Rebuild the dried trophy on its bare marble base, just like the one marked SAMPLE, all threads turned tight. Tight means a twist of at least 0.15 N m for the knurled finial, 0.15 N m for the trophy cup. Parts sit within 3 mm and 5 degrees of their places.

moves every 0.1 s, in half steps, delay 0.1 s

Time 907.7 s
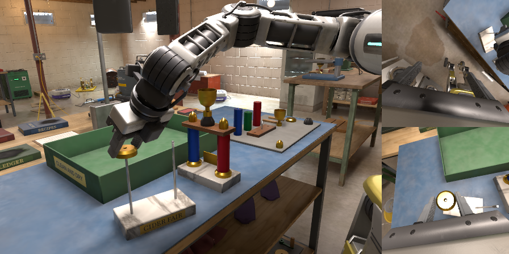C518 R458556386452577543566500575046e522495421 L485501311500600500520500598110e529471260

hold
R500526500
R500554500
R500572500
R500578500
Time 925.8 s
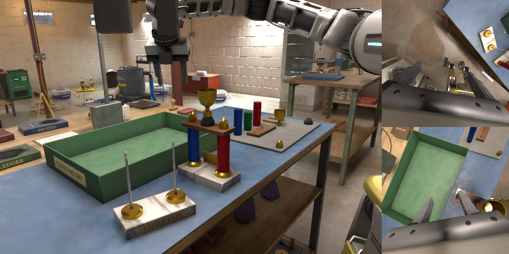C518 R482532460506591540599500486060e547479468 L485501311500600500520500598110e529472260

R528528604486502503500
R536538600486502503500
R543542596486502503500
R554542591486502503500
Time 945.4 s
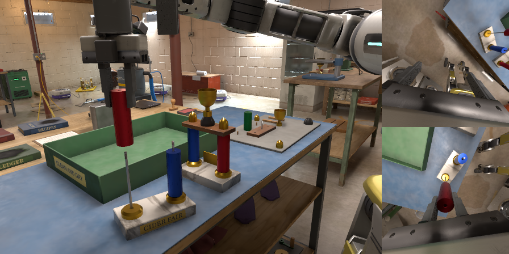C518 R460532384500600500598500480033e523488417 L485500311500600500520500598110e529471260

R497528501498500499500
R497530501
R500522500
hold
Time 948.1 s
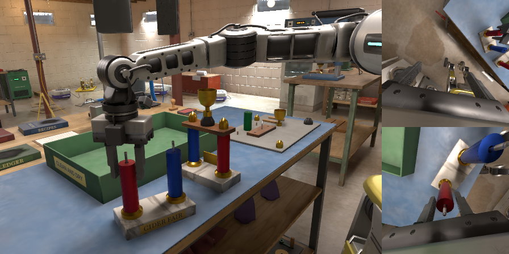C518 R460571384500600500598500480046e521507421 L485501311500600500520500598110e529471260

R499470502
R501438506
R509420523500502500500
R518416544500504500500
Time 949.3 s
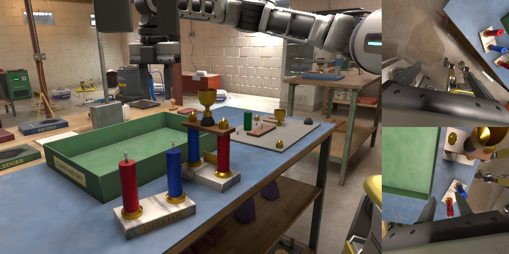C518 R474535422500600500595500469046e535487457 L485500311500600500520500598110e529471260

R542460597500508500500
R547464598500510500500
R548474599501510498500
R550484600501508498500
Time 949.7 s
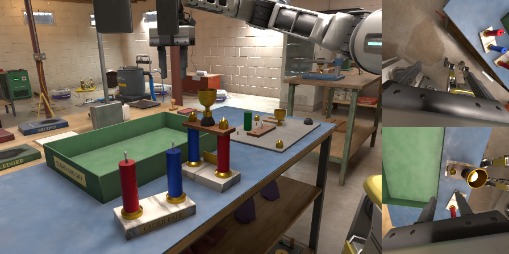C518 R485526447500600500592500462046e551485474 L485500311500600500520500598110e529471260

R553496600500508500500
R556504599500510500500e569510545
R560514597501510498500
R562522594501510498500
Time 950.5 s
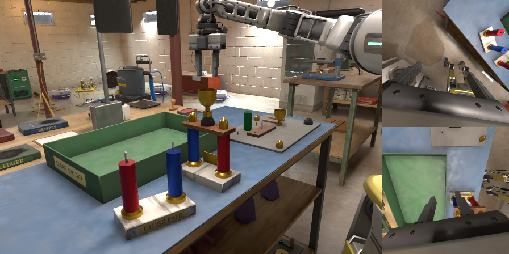C518 R512533489500600500586500449046e582495491 L485500311500600500520500598110e529471260

R574534580500510500500
R576534579500508500525
R580534574500508500500
R580534570501510498500
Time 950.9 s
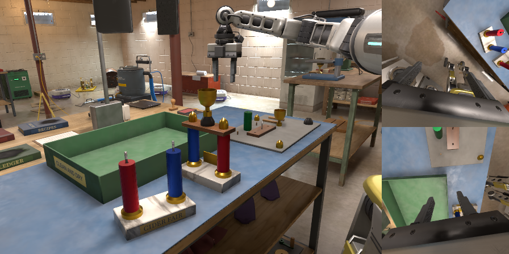C518 R526540504500600500583500444069e594500493 L485500311500600500520500598110e529471260

R583532570501510498500
R586532566500508500500
R588534563500508500500
R591534562501508498500e555528484
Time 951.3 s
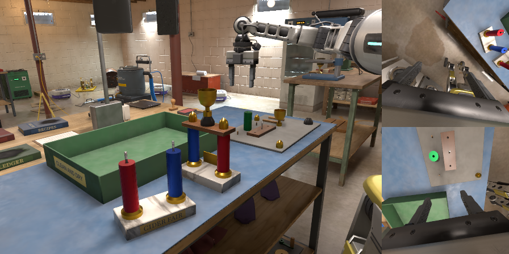C518 R545547519500600500579500439071e609505492 L485501311500600500520500598110e529471260

R589534561501508498500
R586540559500508500500
R579558552500508500500
R565576543500506500500e528516488
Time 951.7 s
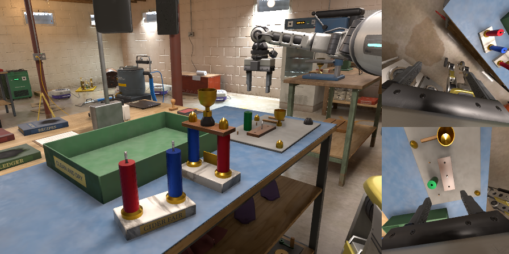C518 R564556532500600500575500434071e620510489 L485500311500600500520500598110e529472260

R541594528503504499500e515516493
R520602516
R510586507500502500500
R502562501
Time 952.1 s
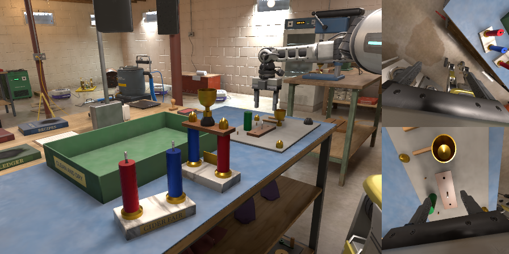C518 R573579538501600500573499432071e623513487 L485501311500600500520500598110e529471260

R498532499
hold
R500500500
hold
R500504500
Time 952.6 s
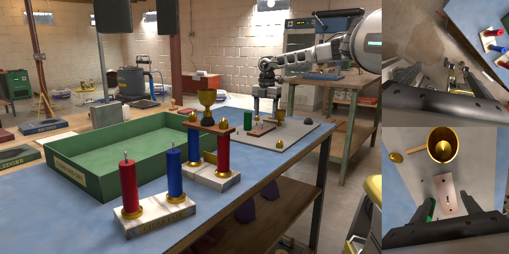C518 R573583538500600500573500432071e622512488 L485501311500600500520500598110e529471260

R503520502
R507538505
R505550503
R502552501
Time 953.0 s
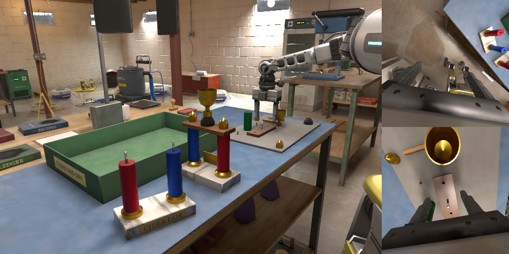C518 R574587538500600500573500432071e621512488 L485501311500600500520500598110e529471260

R500544500
R500530500
R502514501
R500504500
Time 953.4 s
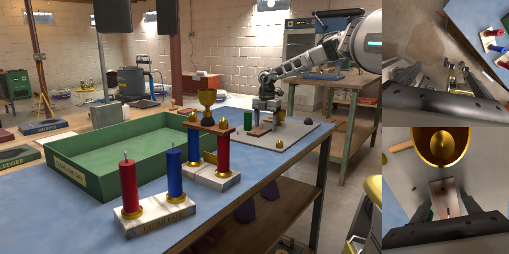C518 R574597538500600500573500432071e617511490 L485501311500600500520500598110e529471260

hold
hold
R500500500502500501460
R500500500502500501460
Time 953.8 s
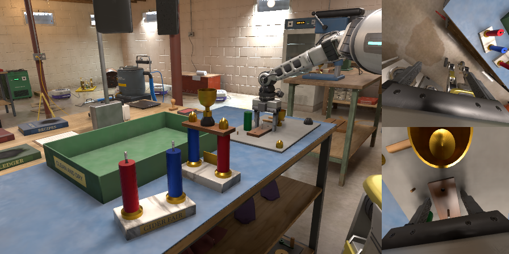C518 R574597538500600500573500432066e617511490 L485501311500600500520500598110e529471260

R500500500500500500460
R500500500498500499490
R500496500500500500490
R500472500500500500490e514492497
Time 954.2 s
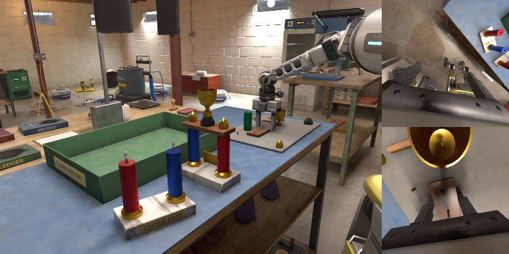C518 R574597538500600500573500432055e617511490 L485501311500600500520500598110e529471260

R500442500e526490491
R496414495
R490398490
R473398479500502500500
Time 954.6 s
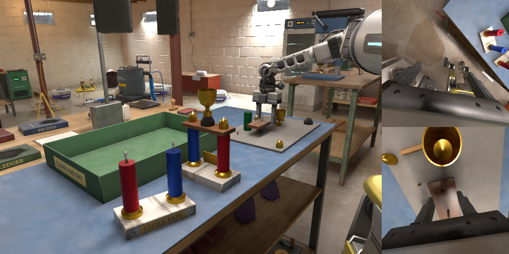C518 R573583538500600500573500432055e623510488 L485500311500600500520500598110e529471260

R453408465
R435426453500504500500
R425444443
R420454440498504499500
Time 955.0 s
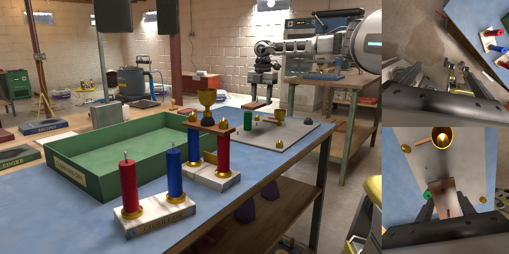C518 R562564529500600501571501430055e621508489 L485500311500600500520500598110e529471260

R417458438497506501500
R415460437499506502500
R418460436500504500500
R419460434500504500500
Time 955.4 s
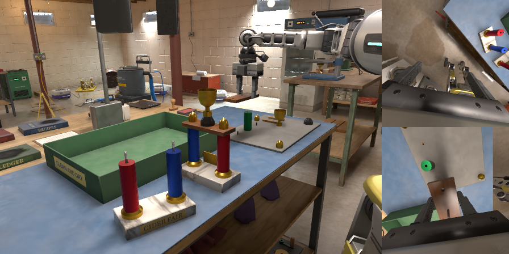C518 R544555516500600501569500427055e610506492 L485500311500600500520500598110e529471260

R421458431499504502500
R426458427499504502500
R430458425500504500500e437476500
R432456422500506500500e433470498
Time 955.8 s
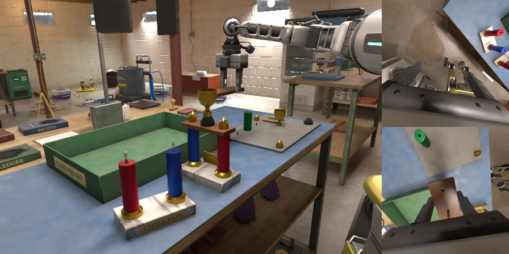C518 R529547502500600500567500425055e600504493 L485500311500600500520500598110e529471260

R435456419499506502500e436470495
R440458418
R444458415500504500500
R446458412500506500500
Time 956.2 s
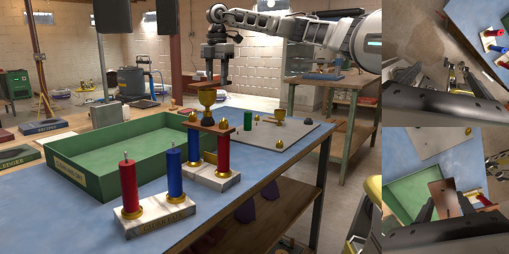C518 R515538484500600501564501423055e585497492 L485500311500600500520500598110e529471260

R448458410498506499500
R450462407497504501500e434466472
R452466404499504502500
R455472403500506500500
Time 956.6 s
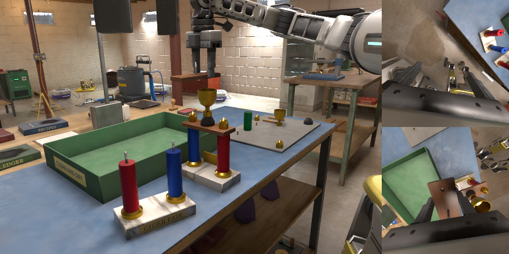C518 R502528462500600500561500420055e566489485 L485501311500600500520500598110e529472260

R454480401500506500500
R456490399499504502500
R459498397499504502500
R462508396500506500500
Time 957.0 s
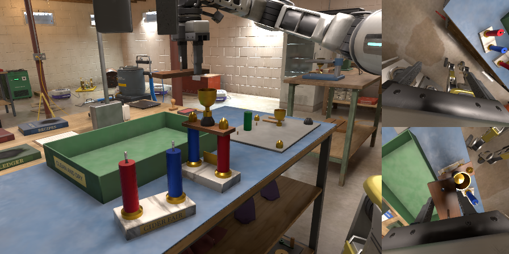C518 R492524440500600500557500418055e551485474 L485500311500600500520500598110e529472260

R464514397
R467522397499504502500e447490439
R468530398499506502500e449496436
R472538400
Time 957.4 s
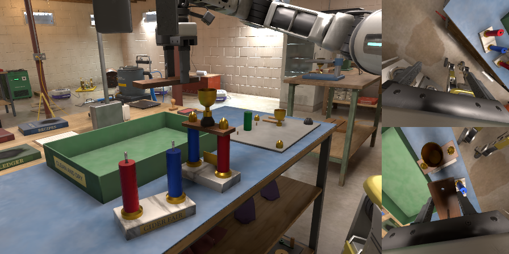C518 R484528417500600501554500416055e538483460 L485500311500600500520500598110e529472260

R474548407499504502500
R479566425499504502500
R484582445
R489578470500502500500
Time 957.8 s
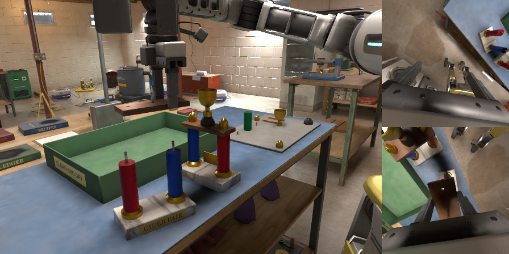C518 R479541398500600500552500414055e529489448 L485501311500600500520500598110e529472260

R495558489
R499530497
R502510501
hold
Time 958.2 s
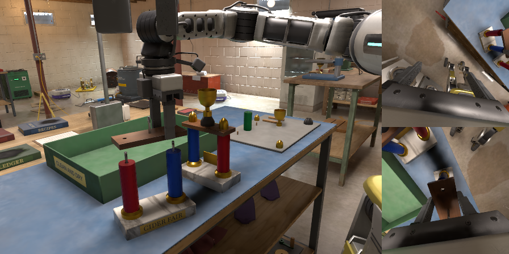C518 R478551395500600501551500414055e528493447 L485500311500600500520500598110e529472260

hold
R499512502
R499524502
R499526502
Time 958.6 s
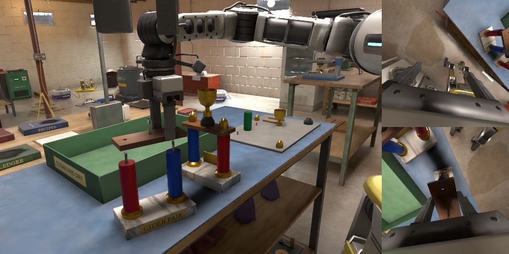C518 R478553395500600500551500414055e528494447 L485500311500600500520500598110e529472260

R499518502499500502500
R500510500
R500502500
hold
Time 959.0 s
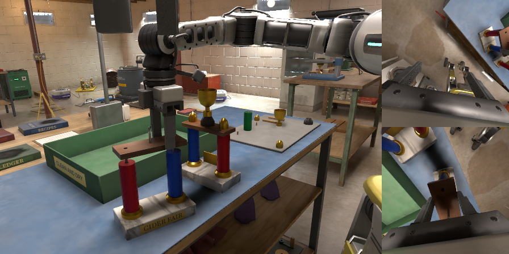C518 R478557395499600500551500414055e528496448 L485501311500600500520500598110e529472260

hold
R500508500
R500518500
R500522500
R500520500
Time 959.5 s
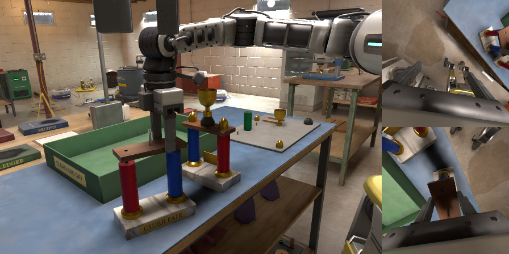C518 R478559396499600500551500414055e528498448 L485501311500600500520500598110e529472260

hold
R501502498
hold
R500500500
